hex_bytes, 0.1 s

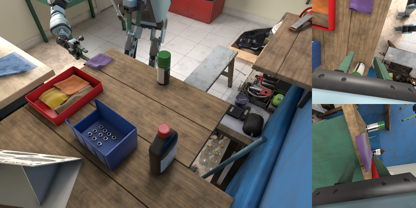R -424 748 1047, 80 8 -59, 7 -100 -5, 51. L -112 507 952, -13 98 -16, 59 21 78, 54. Base. Camera 750, -1 75 66, 100 1 0

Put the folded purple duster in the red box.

80380282080080080088780080080080080080081C800800800
